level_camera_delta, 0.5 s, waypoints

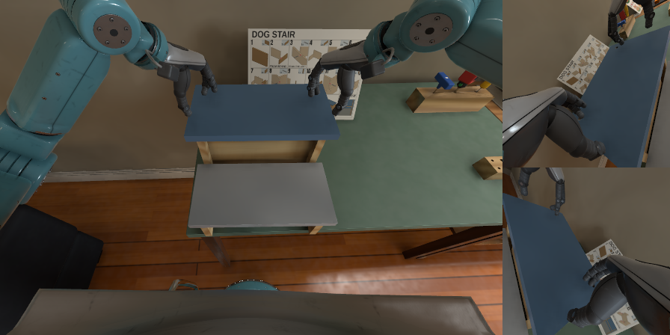R 166 295 381, 0 100 0, -49 0 87, 60, tips 15 10 124, 21 85 126, 4 85 125. L -119 294 377, 0 100 1, -47 1 -88, 70, tips 16 -10 125, 21 -104 125, 4 -85 126. Base. Camera 1372, 0 83 56, 100 0 0

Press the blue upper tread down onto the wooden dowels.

R500514500500500500485t500507500i500492500m500490500 L500515500500500500491t500495500i500500501m500510500 B500500500
